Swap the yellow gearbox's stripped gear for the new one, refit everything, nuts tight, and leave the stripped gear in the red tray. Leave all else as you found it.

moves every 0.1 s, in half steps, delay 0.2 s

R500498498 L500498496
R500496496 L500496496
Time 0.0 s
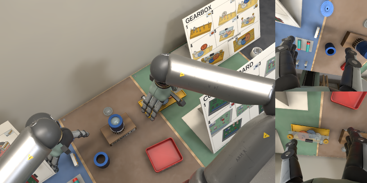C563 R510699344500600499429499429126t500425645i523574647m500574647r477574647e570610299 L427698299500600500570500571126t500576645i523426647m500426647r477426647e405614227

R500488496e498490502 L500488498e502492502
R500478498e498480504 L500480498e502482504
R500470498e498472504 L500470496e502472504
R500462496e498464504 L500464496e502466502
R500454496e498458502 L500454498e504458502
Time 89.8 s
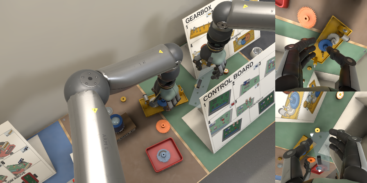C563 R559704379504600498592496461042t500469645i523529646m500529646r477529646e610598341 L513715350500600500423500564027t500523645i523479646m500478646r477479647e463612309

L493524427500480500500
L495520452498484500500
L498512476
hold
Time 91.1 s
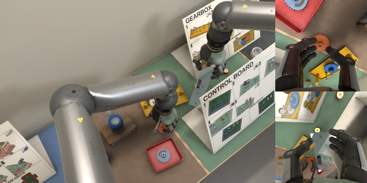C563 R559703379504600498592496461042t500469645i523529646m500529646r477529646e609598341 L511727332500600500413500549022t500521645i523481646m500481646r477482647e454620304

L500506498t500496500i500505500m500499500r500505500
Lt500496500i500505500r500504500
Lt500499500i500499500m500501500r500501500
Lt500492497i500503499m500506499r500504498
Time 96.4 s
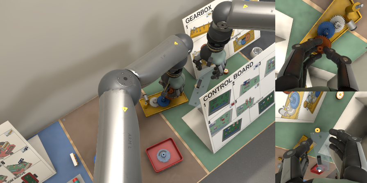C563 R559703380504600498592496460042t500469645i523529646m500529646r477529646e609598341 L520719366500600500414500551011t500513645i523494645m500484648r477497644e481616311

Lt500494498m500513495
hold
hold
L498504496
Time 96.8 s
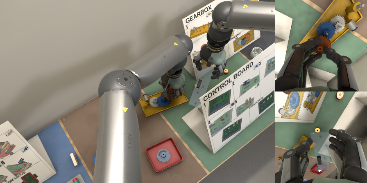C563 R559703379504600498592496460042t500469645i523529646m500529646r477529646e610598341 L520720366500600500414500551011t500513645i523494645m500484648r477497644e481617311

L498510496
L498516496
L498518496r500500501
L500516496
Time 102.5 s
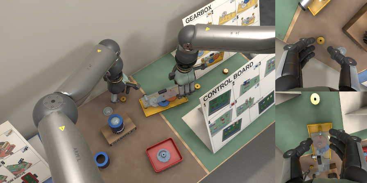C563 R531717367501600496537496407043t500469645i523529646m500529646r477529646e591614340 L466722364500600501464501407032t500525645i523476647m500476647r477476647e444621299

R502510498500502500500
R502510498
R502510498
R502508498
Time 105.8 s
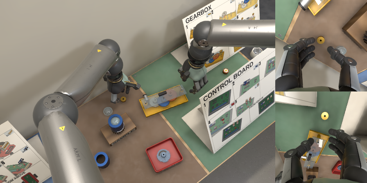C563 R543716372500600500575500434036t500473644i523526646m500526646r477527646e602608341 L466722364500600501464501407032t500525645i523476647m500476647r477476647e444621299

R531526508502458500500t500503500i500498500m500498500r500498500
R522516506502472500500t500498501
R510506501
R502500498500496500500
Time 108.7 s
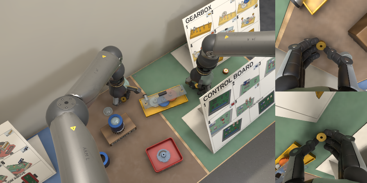C563 R553733375500600500597500474013t500486644i523516646m500516646r477513645e602616341 L466732364500600500464500407013t500515644i523485647m500484647r477491645e449627300

R500484498t500504499i500496499 L500484498
R502476498 L500476498
R502470496 L500470498
R502466496e498478504 L500466496
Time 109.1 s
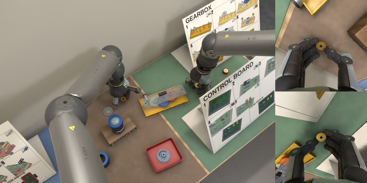C563 R552732375500600500597500474013t500485644i523516646m500516646r477514646e603615341 L466731364500600500464500407013t500515644i523485647m500484647r477491645e448626300

R500462498 L500462496
R500462498 L500462498
R500472496 L500472498
R500482498 L500482496
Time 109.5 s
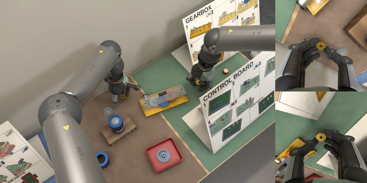C563 R553725375500600501597500474014t500485644i523515646m500516646r477514646e605610341 L466724364499600500464500407013t500515644i523485647m500484647r477491645e446622300

R500490498
L502496498
hold
hold
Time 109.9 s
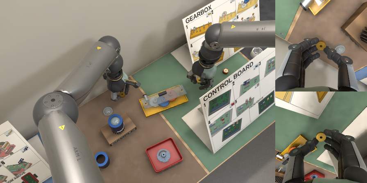C563 R553721375500600500597500474014t500485644i523515646m500516646r477514646e606607341 L466720364500600500464500407013t500515644i523485647m500484647r477491645e445620299

hold
hold
L498498496
hold
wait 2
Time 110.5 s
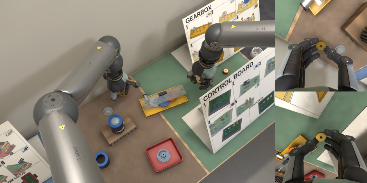C563 R553721375500600500597500474014t500485644i523515646m500516646r477514646e606607341 L466720364500600500464500407013t500515644i523485647m500484647r477491645e445620300

R496492496500494500500 L506490494e506490504
R487486491500484500500 L513480491
R469474480500464500500 L527470488
R454466471500446500500 L543468481e506476506
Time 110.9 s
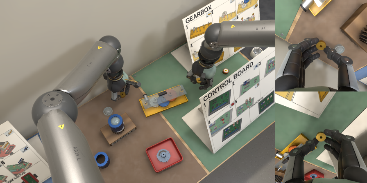C563 R552721375500600500597500476014t500485644i523515646m500516646r477514646e606607341 L467719363500600500464500407013t500515644i523485647m500484647r477491645e444619300

R446466468500438500500 L560474472500500498500e509474511
R448478468500440500500 L573486465e517476513
R460494475500452500500 L575498465e523488514
R471506482500466500500 L568502471t500492497m500509496
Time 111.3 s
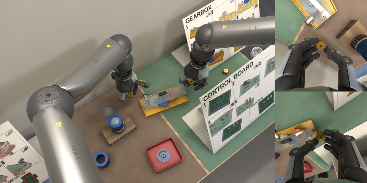C563 R542714369500600500599500517014t500485644i523515646m500516646r477514646e600601341 L477713359500600500464500407013t500515644i523485647m500484647r477491645e444614300

R481508487500478500500 L550504477
R487506491500486500500 L531500486
R492502493 L515498491
R498498496500498500500
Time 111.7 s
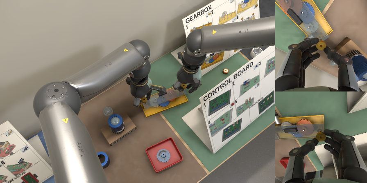C563 R536715366500600500592500540014t500485644i523515646m500516646r477514646e593600341 L490714354500600500464500407013t500515644i523485647m500485647r477491645e447613302

hold
hold
hold
hold
R500504498502500502500 L498504500
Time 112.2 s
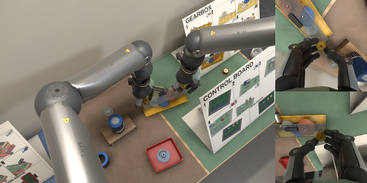C563 R535715365500600500591500541014t500485644i523515646m500516646r477514646e592600341 L491714354500600500464500407013t500515644i523485647m500485647r477491645e448613302

R500508498 L498508502500500502500
R502512498 L498510502
R502512498 L500510500
R500510496 L500512498
R500508496 L500510498
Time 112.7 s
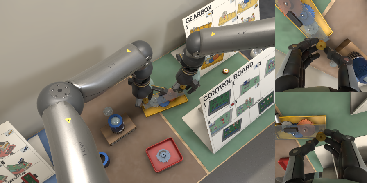C563 R535717366500600500591500541014t500485644i523515646m500516646r477514646e592601341 L491715355500600500464500407013t500515644i523485647m500485647r477491645e449614303

R500508498 L500508498
R500508498 L500508498
R500506498 L500506498
Ri500496499r500499500 L500502498
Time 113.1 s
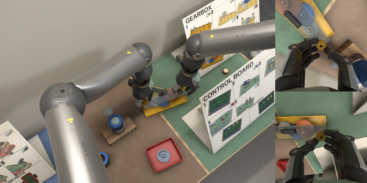C563 R535720365500600500591500541013t500485644i523515646m500516646r477514646e592603341 L491718355500600500464500407013t500515644i523485647m500485646r477491645e450616303

R502502498t500506498m500495498r500498499 L500502498
Rt500508497i500495498m500494498
Rt500509497r500498499
R500502498
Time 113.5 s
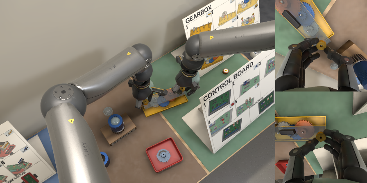C563 R535720365500600500591500541013t500485644i523515646m500515646r477512645e592603341 L491719355500600500464500407012t500515644i523486646m500485646r477491645e450616303

R500502498500504500500i500495499 L500500498500504500500
R498500498500524500500t500508497 L500500502500524500500i500506498m500507498
R494500496500552500500 L502500506500550500500
R490500497498582500500 L505500508500582500500
R488500499498606500500 L509500509500608500500e527468512
R488500501500618502500 L512498505500618500500
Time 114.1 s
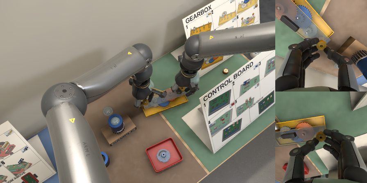C563 R535720365500600501597500523012t500486644i523515646m500515646r477512645e592605341 L491719355500600500447500415012t500515644i523486646m500486646r477491645e451615303

R490500503500620502500 L512498503500618500500
R492498505498620502500 L514500499500618500500
R493498508498620500500 L514498497500620500500e531470510
R495500510498618500500e490528495 L513498493500618500500e529466510
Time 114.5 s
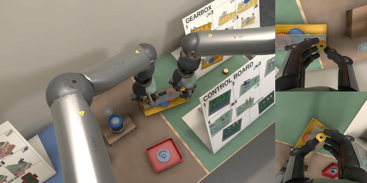C563 R532721366499600501583501444012t500486644i523515646m500515646r477512645e593613341 L493719357500600500402500483012t500516645i523486646m500486646r477491645e456609306

R497500510500618500500e492524495 L511500489500618498500e523472510
R501498510500618502500 L509500487500618498500e514486503
R505498510500618502500 L507498486500618500500e500500502
R507500509500618500500 L503498484500618500500
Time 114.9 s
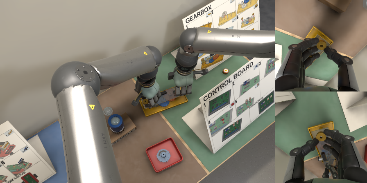C563 R531721368500600500507500400012t500486644i523515646m500515646r477512645e593619340 L496719356500600500425500566012t500516645i523486646m500486646r477491645e461602308

R510500507498618500500e496512498 L501500484500618500500e504492500
R510498505498616500500e500510498 L497498484500614500500e502492500
R512498503500614500500e504518496 L495498486500614498500e500492498
R512498501500612500500e508524495 L493500487500612498500e506484500
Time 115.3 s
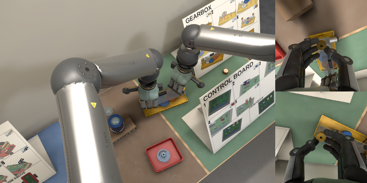C563 R532721370500600500427500432012t500486644i523515646m500515646r477512645e594623339 L497719354499600500504500600012t500516645i523486646m500486646r477491645e461599308

R514498499500614500500e508516497 L491498489500614500500e504488500
R512498495500612500500e508506499 L489498491500612500500e506488500
R513498493500612500500t500506498i500494498e508506499 L486500493500612500500t500492497m500505499e502492500
R509498493500598500500t500503499i500497499m500497499e506500500 L488498495500598500500t500496499i500502499m500502500e490506499
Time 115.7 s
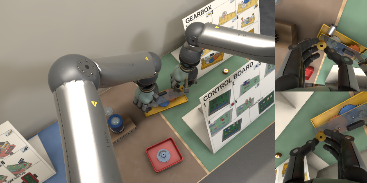C563 R534721371500600500401500511012t500486644i523515646m500515646r477512645e597627339 L496719351500600500579500562012t500516645i523486646m500486646r477491645e461596308

R504498494500574500500t500499500i500500499m500501500 L492498497500572500500t500501500i500499500m500499500e482520497
R502496496500544500500i500501500r500501500 L494498500500544500500r500499500e482520497
R500494498t500499500i500501500m500501500 L498496500i500499500
R498494498500486500500i500501500m500501500r500502500 L504494500500486500500t500500499i500499500m500499500r500498500e484530497
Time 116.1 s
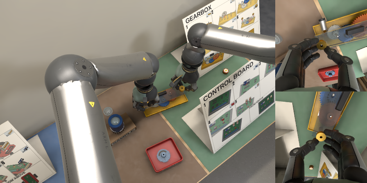C563 R536721370500600501428499569012t500486644i523515646m500515646r477512645e599627338 L494719351500600500600500501013t500516645i523486646m500486647r477491645e459596307

R496494498500458500500t500498500i500502500m500503500r500503500 L508492503500458500500t500501499i500498500m500497500r500497500e476542496
R492494499500426500500t500493500i500506500m500506500r500507501e490494499 L508496503500426500500t500506500i500494500m500494500r500492501e484544495
R488496501502398500500t500491500i500508500m500508500r500509501e480474505 L510498503502398500500t500509500i500491500m500490500r500488502e490538497
R488498499502386500500t500490500i500506500m500506500r500509501 L510498501500386500500t500509500i500493500
